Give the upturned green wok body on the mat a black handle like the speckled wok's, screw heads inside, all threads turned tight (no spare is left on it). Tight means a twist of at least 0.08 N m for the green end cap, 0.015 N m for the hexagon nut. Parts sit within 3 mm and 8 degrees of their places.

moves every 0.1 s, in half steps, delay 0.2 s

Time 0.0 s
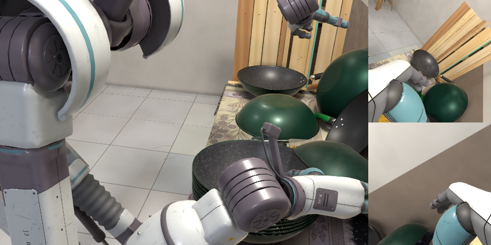C528 R572613400532548582592503462119t521486652i530630654m506630655e447665367 L610573550587537534546466418119t521513652i530370654m506370654e528486585

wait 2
B499502500
B497505501
B496508501
B495510501
B494512501
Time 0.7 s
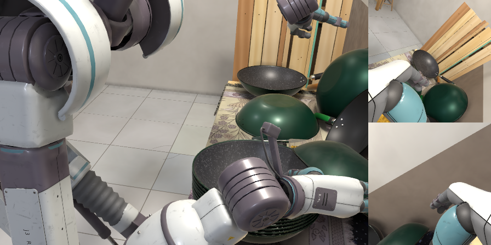C528 R572613403532547582592503462119t521486652i530630654m506630655e446665369 L610573553587537534546466418119t521513652i530370654m506370654e527486587

B493513501
B492515502
B490518502
B489521502
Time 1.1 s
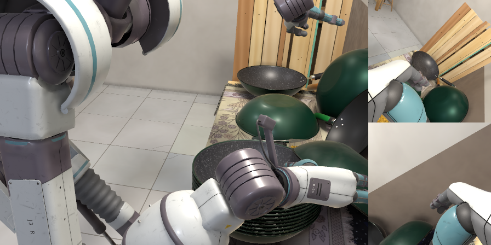C528 R571613410531547582593503463119t521486652i530630654m506630655e446665375 L608573561587537534547466419119t521513652i530370654m506370654e526486593

B488523502
B487524503
B486526503
B486527503
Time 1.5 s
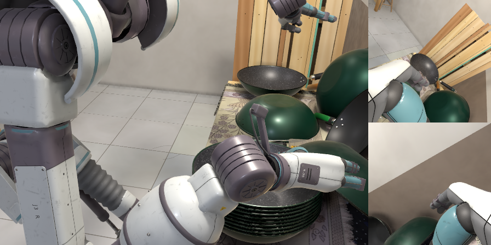C528 R570613421531548582593503463119t521486652i530630654m506630655e445665386 L606574572586537535547466419119t521513652i530370654m506370654e523486605

B485529503
B483531503
B482533503
B482534504
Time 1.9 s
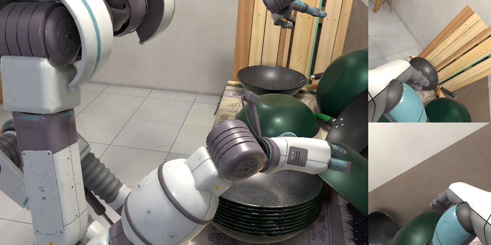C528 R568613436530547583593503464119t521486652i530630654m506630655e443665400 L603573587586537535548466419119t521513652i530370654m506370654e519486620

B482535504
B481536504
B480537504
B480538504
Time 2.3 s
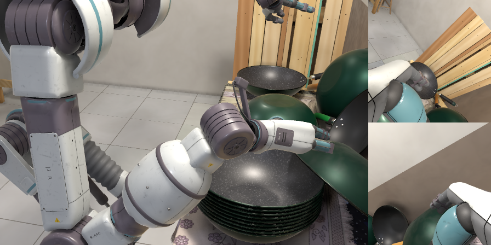C528 R566613455529548583594503465119t521486652i530630654m506630655e441665418 L599573606586537536549466420119t521513652i530370654m506370654e515486638

B480538504
B479539504
B479540504
B479540504
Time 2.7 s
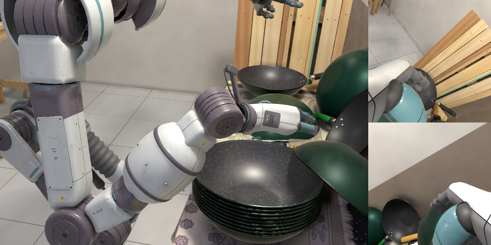C528 R563613475528548583594503466119t521486652i530630654m506630655e439665436 L594573627585537537550466420119t521513652i530370654m506370654e510486658

B478540504
B478540504
B479541504
B479540505
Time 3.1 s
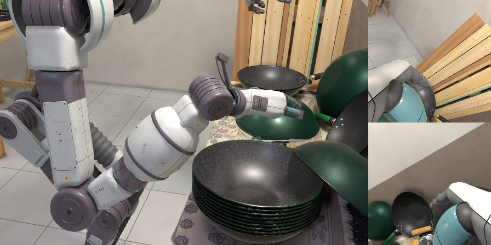C528 R560613497527548584594503467119t521486652i530630654m506630655e436665456 L589573649585537538551465421119t521513652i530370654m506370654e504486678

B479540504
B479539504
B479539504
B480538504
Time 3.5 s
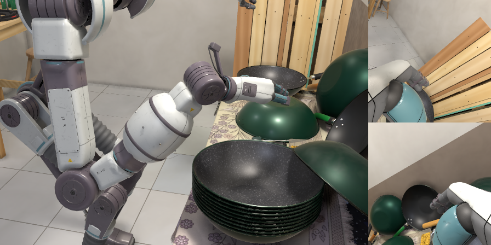C528 R556613518526548584595503468119t521486652i530630654m506630655e433665476 L583574670584537540552465422119t521513652i530370654m506370654e498486698

B480537504
B481536504
B481535504
B482534504
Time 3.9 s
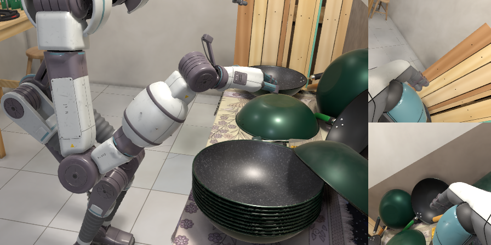C528 R553613537525548584595503470119t521486652i530630654m506630655e430665494 L578574690584537541553465422119t521513652i530370654m506370654e492486717

B483533503
B484531503
B484529503
B485528503
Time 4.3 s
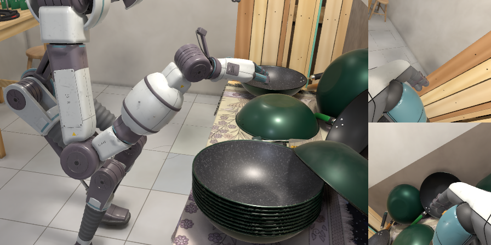C528 R549613555524548584596503471119t521486652i530630654m506630655e427665510 L573574708583537541553465423119t521513652i530370654m506370654e487486734

B486526503
B487524503
B488522502
B489520502
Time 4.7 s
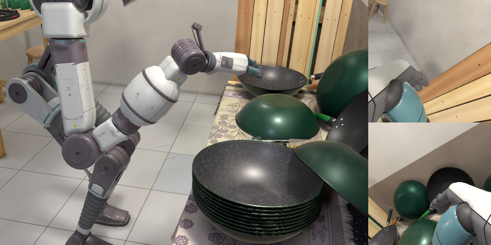C528 R546612569524548585596503472119t521486652i530630654m506630655e425665522 L568574722583537542554465423119t521513652i530370654m506370654e483486747

B491518502
B492517502
B493515501
B493512501
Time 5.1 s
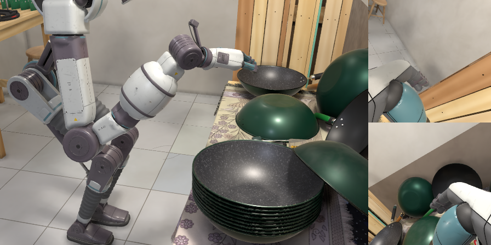C528 R544613579523548585596503472119t521486652i530630654m506630655e423665532 L565573733583537543555465424119t521513652i530370654m506370654e480486757

B495509501
B496507501
B497505501
hold
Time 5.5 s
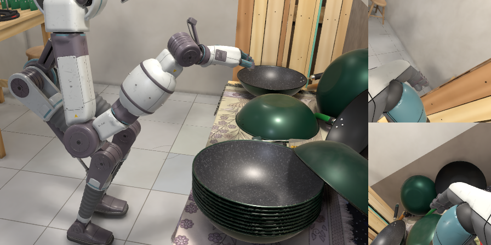C528 R543612583523548585596503472119t521486652i530630654m506630655e422665536 L564573737583537543555465424119t521513652i530370654m506370654e478486762

hold
hold
hold
hold
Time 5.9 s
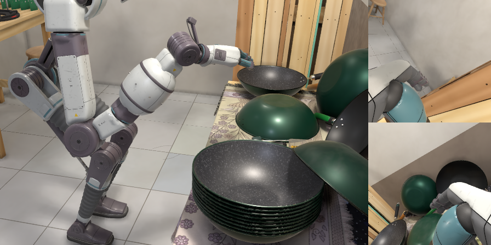C528 R543613584523548585596503472119t521486652i530630654m506630655e422665537 L564573738583537543555465424119t521513652i530370654m506370654e478486762

L501500504498498498500
L501502504497496495500
L501502506496496491500
L500502508494494489500
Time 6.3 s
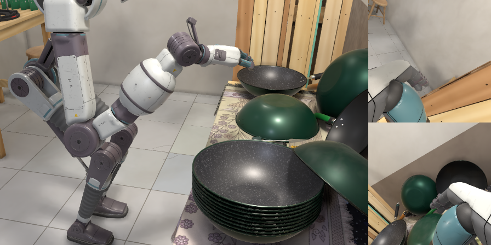C528 R543613584523548585596503472119t521486652i530630654m506630655e422665537 L564574738583535544555463426119t521513652i530370654m506370654e478486763

L500502510491492485500
L500504512490490482500
L501506514488488480500e493518514
L501506516487486478500
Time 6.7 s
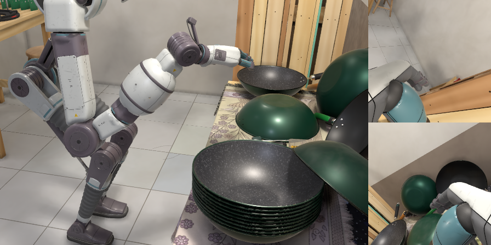C528 R543613584523548585596503472119t521486652i530630654m506630655e422665537 L564574741583528547555451432119t521513652i530370654m506370654e476490766

L501506516485484476500
L500510518484484473500
L500512520482482471500e488534523
L500516520480480469500e490534520
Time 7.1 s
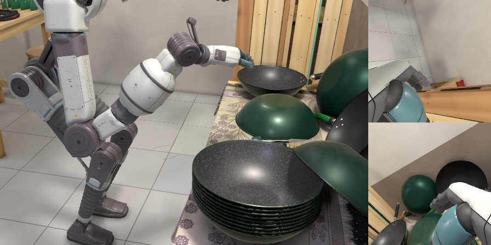C528 R543613584523548585596503472119t521486652i530630654m506630655e422665537 L564575744582520554552436443119t521514652i530370654m506370654e474496771

L500518518479478467500e490540522
L500520518479476465500e491548524
L498522519476474462500e489552525
L497526517474474460500e488554523
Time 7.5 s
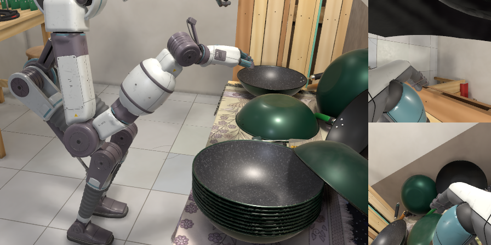C528 R543613584523548585596503472119t521486652i530630654m506630655e422665537 L564579750574508566540415466119t521514652i530370654m506370654e472505776

L499530515474472460500e491558524
L500534512474470460500e493562524
L500538510471470459500e492564520
L501542506469468459500e492568520
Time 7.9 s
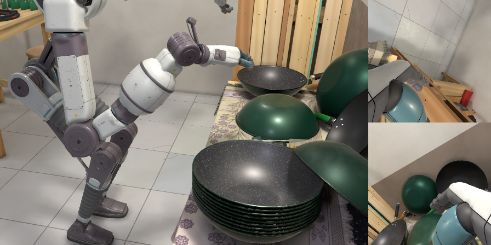C528 R543612584523548585596503472119t521486652i530630654m506630655e422665537 L563585753562502579519403488119t521514652i530370654m506370654e470518781

L502544502469468457500
L504550497467466458500
L506552491465466458500
L509554486465466456500
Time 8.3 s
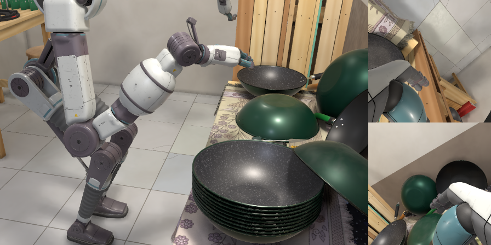C528 R543613584523548585596503472119t521486652i530630654m506630655e422665537 L562595754541506591487402512119t521514652i530370654m506370654e469534785

L512556479465464456500
L515556473463464458500
L518558468461464459500
L521558461461462459500e511574494
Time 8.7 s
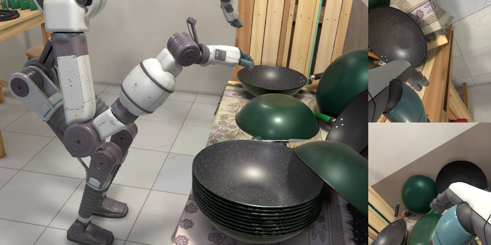C528 R543613584523548585596503472119t521486652i530630654m506630655e422665537 L564607750519522596451417529119t521514652i530370654m506370654e470551786

L524556455461462459500e514576489
L528552447461462459500e516572487
L529552443460464461500e517568482
L533548438460464461500e518568480
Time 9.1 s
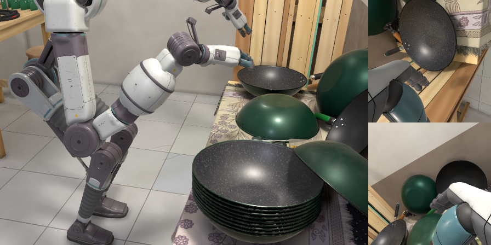C528 R543612584523548585596503472119t521486652i530630654m506630655e422665537 L569622738500550587418451528119t521514652i530370654m506370654e473568783

L534546434458464464500e522568475
L537542429458464465500e523566473
L538536425458466465500e524564469
L539532421458466465500e526562466
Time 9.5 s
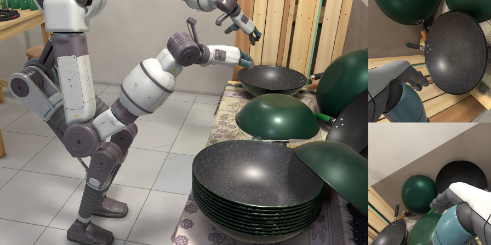C528 R543613584523548585596503472119t521486652i530630654m506630655e422665537 L575632725495572570404478516119t521514652i530370654m506370654e478584777

L541526418459466467500e527560464
L541520418459468469500e529556462
L540516416460470471500e529552460
L540512416460470473500e529550460
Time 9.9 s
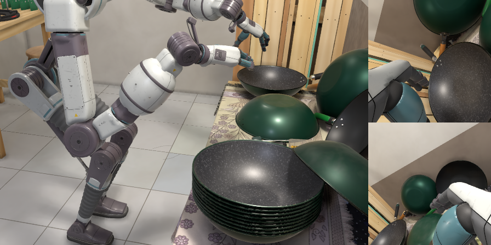C528 R543613584523548585596503472119t521486652i530630654m506630655e422665537 L584638706500590543400503492119t521514652i530370654m506370654e484597769

L538506417460470473500e528546458
L536504417460472475500e528544456
L537498419461474477500e528540456
L535494422463476479500e528536456
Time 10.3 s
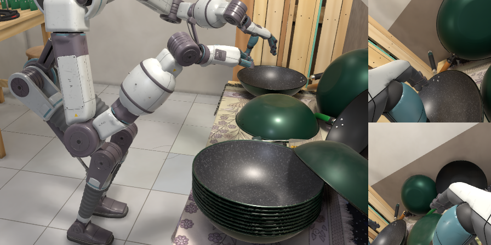C528 R543613584523548585596503472119t521486652i530630654m506630655e422665537 L593641686511598516407516467119t521514652i530370654m506370654e491608759

L532492424465478480500e526534456
L528488427465478480500e526530458
L525488430466480482500e524526458
L524486434468482484500e524524458
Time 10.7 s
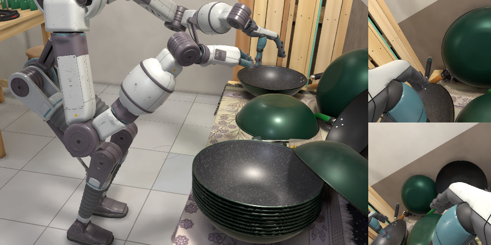C528 R543613584523548585596503472119t521486652i530630654m506630655e422665537 L601639669525597492417517446119t521514652i530370654m506370654e497615749

L522484438471482485500e523522461
L519484443473484487500e521518463
L518484447475486489500e520514465
L515484452478488490500e518514468
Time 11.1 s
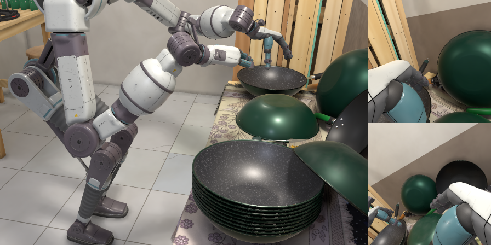C528 R543613584523548585596503472119t521486652i530630654m506630655e422665537 L606635654537590475427511432119t521514652i530370654m506370654e502620741

L512484457480490490500e515512471
L511486461482490491500e513510475
L510488467484492493500e512508477
L507490472487494495500e509508482
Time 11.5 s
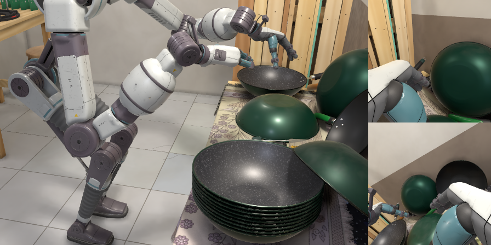C528 R543613584523548585596503472119t521486652i530630654m506630655e422665537 L610631643546581465435504424119t521514652i530370654m506370654e506623734

L506490478489494496500e507504486
L505492485491496498500e506504489
L502496489495498497500e503504493
L501498494498498498500e502502498
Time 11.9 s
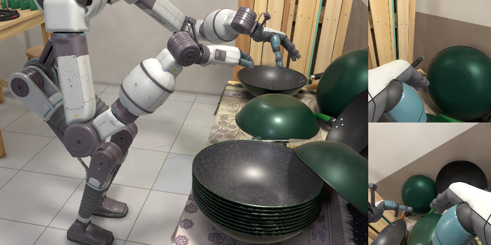C528 R543613584523548585596503472119t521486652i530630654m506630655e422665537 L611629639550577461438500422119t521514652i530370654m506370654e507624730

hold
L500500500
hold
hold
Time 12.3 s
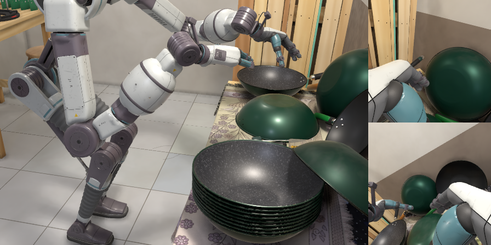C528 R543613584523548585596503472119t521486652i530630654m506630655e422665537 L611629638551577460438500421119t521514652i530370654m506370654e508624730

L529534492501488504500t500498501i500502501m500502500
L556568485504476509500t500495501i500506501m500506500
L569584478506472511500t500491501i500509501m500509500e537524411
L571580480506472511500t500490501i500510500m500511500e539514409
L570578482506470509500t500489500i500510500m500511500e538510405
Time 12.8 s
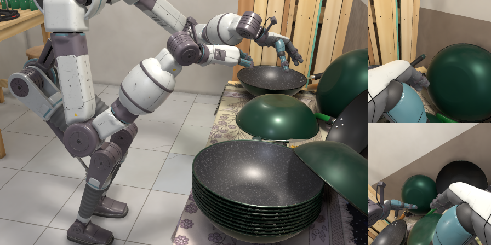C528 R543613584523548585596503472119t521486652i530630654m506630655e422665537 L621641636551580469450499414112t522508653i530377655m506375654e512628717

L567576480506470509500t500489500i500510500m500511500e537506399
L567580480506470509500t500489500i500510500m500511500e538500394
L564574481504472509500t500489500i500510500m500511500e537492399
L540546488503482505500t500489500i500511500m500511500
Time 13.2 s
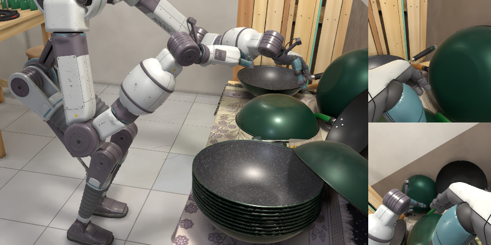C528 R543612584523548585596503472119t521486652i530630654m506630655e422665537 L635658632550585483469499405085t522495653i530390655m506389654e520629696

L513514495t500498500i500501500m500501500
Lt500487499i500509499m500504499
Lt499500500i500502500m500502500
Lt500497500i500504500m500505500
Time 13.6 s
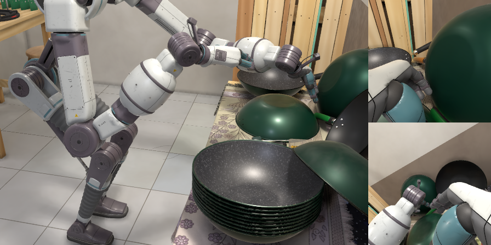C528 R543613584523548585596503472119t521486652i530630654m506630655e422665537 L640664631548587488477500403070t522487653i530397655m506397654e523628688

Lt500495500i500505500
L505512493t500501500i500501500m500501500
L507526486t500498500i500502500m500501500
L507534484t500502500i500498500
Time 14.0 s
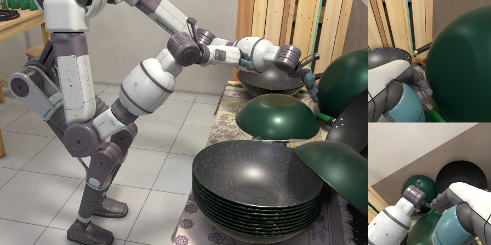C528 R543613584523548585596503472119t521486652i530630654m506630655e422665537 L640664631549587488477500403058t522480653i530404655m506401654e523628687

L505536487t500501500
L505538493
L502538498
L500526498
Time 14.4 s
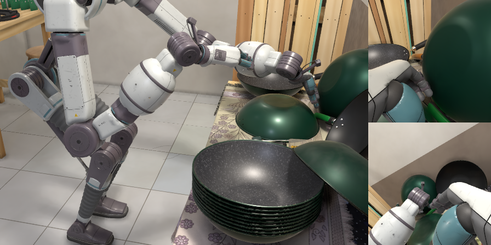C528 R543613584523548585596503472119t521486652i530630654m506630655e422665537 L642672628548587488477500403059t521482653i530402655m506402654e523630683

hold
hold
hold
hold
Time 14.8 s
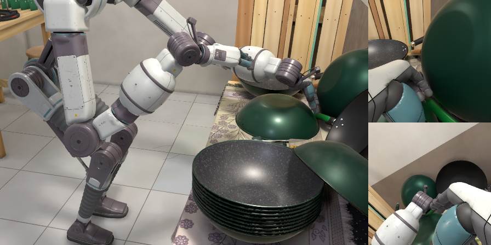C528 R543613584523548585596503472119t521486652i530630654m506630655e422665537 L642676628549587488477500403060t521482653i530402655m506402654e522631682

L500504500
L500508500
L500510500
L500510500e503498504
L500512500
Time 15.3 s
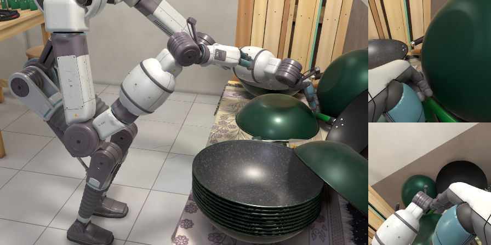C528 R543613584523548585596503472119t521486652i530630654m506630655e422665537 L642677628549587488477500403060t521482653i530402655m506402654e522631682

L500512502
L500510500
L500512500
L500498500
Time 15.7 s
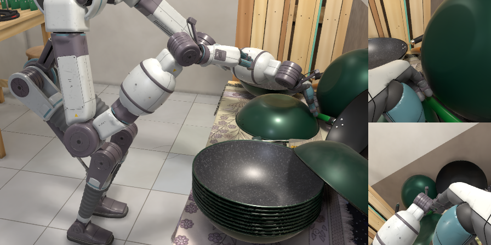C528 R543613584523548585596503472119t521486652i530630654m506630655e422665537 L642679628549587488477500403060t521482653i530402655m506402654e522631682

L498496500
Lm499501500
hold
Lm499501500
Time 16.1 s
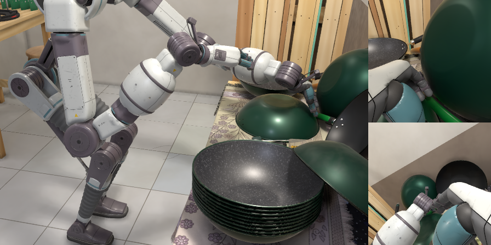C528 R543613584523548585596503472119t521486652i530630654m506630655e422665537 L642679628549587488477500403060t521482653i530402655m506401654e522631682

hold
L496500501
L490500502
L486500503m499501500
L484500503
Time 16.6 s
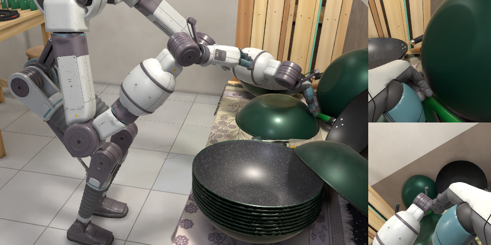C528 R543613584523548585596503472119t521486652i530630654m506630655e422665537 L641679628549586488477500403060t521482653i530402655m506401654e521631683

L476502505
L461502508
L447504513
L444504513e473518538
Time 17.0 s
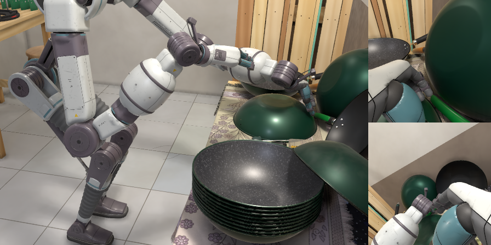C528 R543613584523548585596503472119t521486652i530630654m506630655e422665537 L636678629549586488476500403060t521482653i530402655m506401655e519634686

L444504513e475516538
L444504513m498501500e472516534
L443504511e471516530
L444504513e471516530
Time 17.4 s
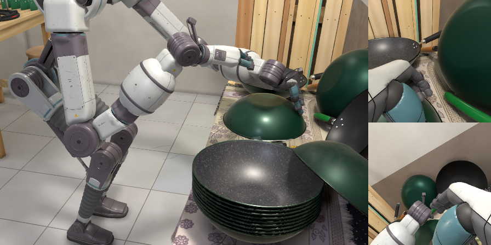C528 R543613584523548585596503473119t521486652i530630654m506630655e422665537 L625678632549586488476500403060t521482653i530402655m506402654e513638694

L444504513e471516530
L444504513e471516528
L445504513m499500500e471514528
L443506511e471512528
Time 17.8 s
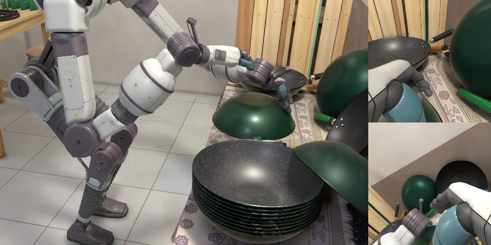C528 R543613584523548585596503473119t521486652i530630654m506630655e422665537 L613678635549586488477500403060t521482653i530402655m505402654e506641701

L443506511m500500501
L444504513
L451504512
L467506509m499500500
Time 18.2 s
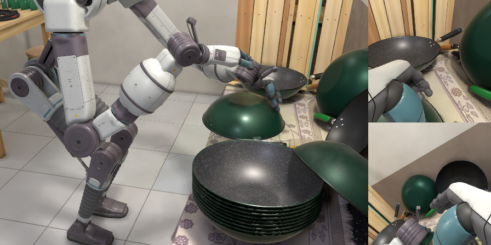C528 R543613584523548585596503473119t521486652i530630654m506630655e422665537 L600678638549586488476500403060t521482653i530402655m506402655e500643708

L478506504
L482506502m499501499
L491490504e504494507
L504456509t498500500e518484511
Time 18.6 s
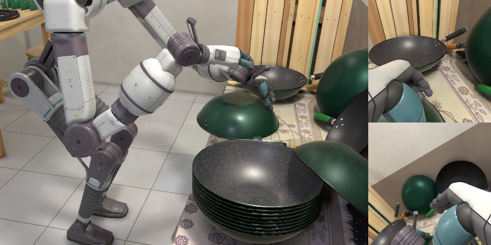C528 R543613584523548585596503472119t521486652i530630654m506630655e422665537 L597678639549586488477500403060t523482653i530402655m506401655e497644710

L515424522e525476515
L513416536e520472527
L507418545e513472536
L502420553m500499500e510470541
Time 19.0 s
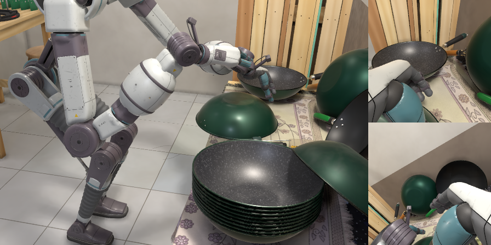C528 R543612584523547585596503472119t521486652i530630654m506630655e422665537 L598665643549587488477500403060t521482653i530402655m505402654e501640714

L504430558e505470546
L505442568e498470551
L507458578e489470557
L509470586e482468565
